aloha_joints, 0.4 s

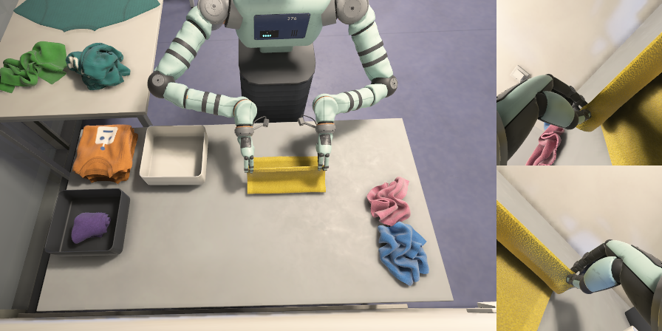R joints 69 53 -72 118 30 -91 119, 578 -123 841, 47 1 -89, 89 0 47, 0, tips 17 35 104, 18 48 106, 3 44 103. L joints 46 39 -43 117 22 -91 92, 575 122 840, 46 0 -89, -89 0 -46, 0, tips 14 -35 103, 18 -48 105, 3 -46 104. Torso joints 174. Base. Camera 1013 -107 1797, -42 -2 -91, 2 100 -3
[0.798, 0.680, -0.758, 2.040, 0.381, -1.596, 1.607, 0.00, 0.014, -0.035, 0.103, 0.018, -0.048, 0.105, 0.003, -0.046, 0.104, 1.204, 0.928, -1.265, 2.051, 0.519, -1.596, 2.085, 0.00, 0.017, 0.035, 0.104, 0.018, 0.048, 0.106, 0.003, 0.044, 0.103, 0.174, 0.000, 0.000, 0.000]

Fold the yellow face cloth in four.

[0.711, 0.697, -0.837, 2.079, 0.184, -1.551, 1.690, 0.00, 0.014, -0.047, 0.098, 0.017, -0.038, 0.101, 0.004, -0.044, 0.103, 1.104, 0.908, -1.311, 2.092, 0.339, -1.655, 2.169, 0.00, 0.015, 0.048, 0.098, 0.017, 0.035, 0.101, 0.003, 0.042, 0.103, 0.174, 0.000, 0.000, 0.000]
